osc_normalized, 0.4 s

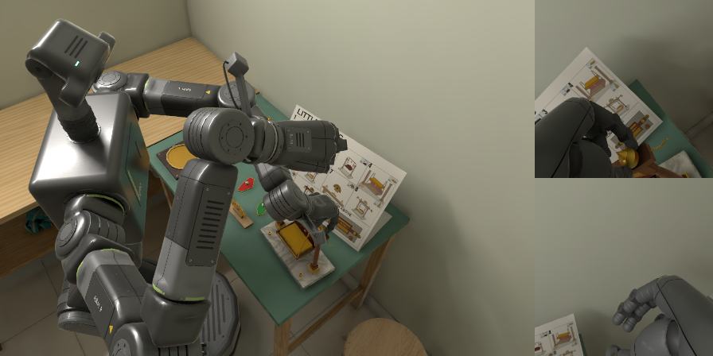R 440 -201 633, 29 50 -82, 95 -22 20, 22, tips 15 28 125, 24 65 126, 7 65 125, -10 40 66, -22 39 60. L 506 -136 249, 3 2 -100, -91 -42 -4, 2, tips 6 -35 124, 25 -59 125, 7 -45 70, -10 -42 61, -22 -41 56. Base. Camera 297 -648 1110, 9 63 -77, 99 -13 0

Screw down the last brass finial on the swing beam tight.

[0.000, 0.000, 0.000, 0.000, 0.000, 0.000, 0.54, 0.000, 0.000, 0.000, 0.000, 0.000, 0.000, 0.000, 0.000, 0.000, 0.000, 0.000, 0.000, 0.000, 0.000, 0.000, 0.000, 0.000, 0.000, 0.000, 0.000, 0.000, 0.93, -0.066, 0.105, 0.024, 0.050, -0.103, 0.036, 0.000, 0.000, 0.000, 0.000, 0.000, 0.000, 0.000, 0.000, 0.000, 0.000, 0.000, 0.000]
